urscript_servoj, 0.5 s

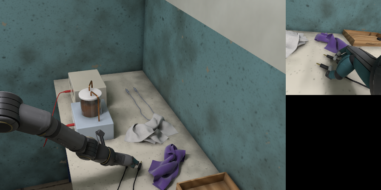R joints 25 63 29 88 17 -14 3, 653 25 30, 29 50 -81, 86 -51 -1, 12, tips 14 22 90, 14 57 92, 6 37 63. Torso joints 583. Base. Camera 406 -818 836, 29 82 -50, 95 -31 4
servoj([0.4433, 1.1018, 0.5113, 1.5311, 0.2974, -0.2506, 0.0465])
rq_move(217)
set_thumb([0.014, 0.022, 0.090])
set_index([0.014, 0.057, 0.092])
set_middle([0.006, 0.037, 0.063])
set_torso([0.583])
set_base([0.000, 0.000, 0.0000])

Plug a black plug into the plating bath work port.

servoj([0.3656, 1.2113, 0.4881, 1.4271, 0.3072, -0.2791, 0.0448])
rq_move(227)
set_thumb([0.015, 0.024, 0.090])
set_index([0.015, 0.053, 0.091])
set_middle([0.005, 0.037, 0.062])
set_base([0.000, 0.000, 0.0001])
